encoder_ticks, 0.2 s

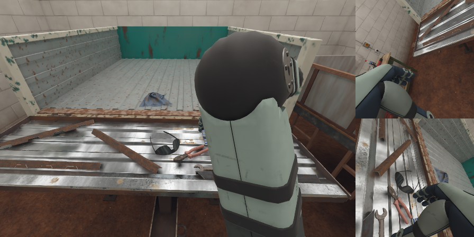R joints 157 -5 -81 113 -71 -27 -19, 357 -435 218, -5 0 -100, 100 -1 -5, 74, tips 13 -4 105, 18 82 106, 3 83 105, -10 83 102. L joints 154 -12 -62 82 -72 -29 22, 508 323 312, 0 0 -100, -100 0 0, 81, tips 13 10 103, 18 -89 104, 3 -89 105, -11 -90 102. Torso joints 763. Camera 118 -62 539, 62 -58 -52, -68 -73 0
3832,1994,1125,3330,1243,1736,1827,74,13,-4,105,18,82,106,3,83,105,-10,83,102,3802,1914,1347,2975,1230,1712,2301,81,13,10,103,18,-89,104,3,-89,105,-11,-90,102,763

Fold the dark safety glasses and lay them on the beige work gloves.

3762,2000,1201,3269,1279,1759,1910,56,13,7,105,18,72,106,3,72,105,-10,72,102,3803,1913,1347,2976,1230,1712,2301,81,13,10,103,18,-89,104,3,-89,105,-11,-90,102,763
